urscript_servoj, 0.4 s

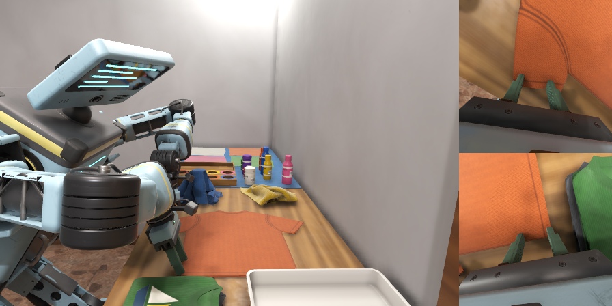R joints 132 37 -108 135 -115 80 -78, 427 -130 20, 35 0 -94, -1 -100 0, 46. L joints 142 29 -115 133 88 -70 127, 364 108 15, 6 3 -100, 43 -90 0, 46. Torso joints 303. Base. Camera 518 -820 455, 3 98 -22, 100 -3 2
servoj([2.3114, 0.6419, -1.8837, 2.3528, -2.0011, 1.3913, -1.3591]) # right
rq_move(148) # right
servoj([2.4703, 0.5000, -2.0056, 2.3181, 1.5324, -1.2173, 2.2245]) # left
rq_move(148) # left
set_torso([0.303])
set_base([0.000, 0.000, 0.0000])

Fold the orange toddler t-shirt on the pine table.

servoj([2.3034, 0.6386, -1.8885, 2.3470, -2.0120, 1.3880, -1.3575]) # right
servoj([2.4640, 0.5017, -2.0083, 2.3120, 1.5298, -1.2138, 2.2323]) # left
